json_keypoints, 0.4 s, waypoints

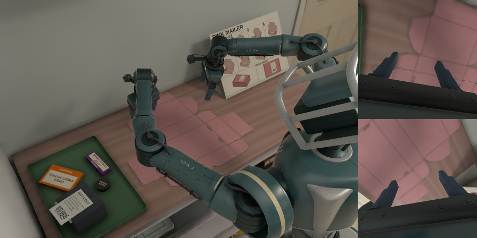R 590 -53 197, 23 6 -97, 89 -42 19, 89. L 666 185 136, 27 -6 -96, 0 -100 6, 80. Base. Camera -245 635 1021, 61 -41 -68, -56 -83 0
{"right": {"points": [561.7, -60.0, 313.1, 541.1, -30.2, 186.4, 638.0, -76.1, 206.8]}, "left": {"points": [634.1, 192.3, 251.2, 666.3, 135.2, 138.9, 665.9, 235.3, 132.7]}, "base": [0.0, 0.0, 0.000]}

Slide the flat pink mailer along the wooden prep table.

{"right": {"points": [592.6, -35.4, 277.4, 614.3, 11.7, 159.6, 664.3, -65.6, 174.8]}, "left": {"points": [633.7, 192.6, 251.2, 666.2, 135.4, 139.0, 665.8, 235.5, 132.7]}, "base": [0.0, -0.2, 0.000]}
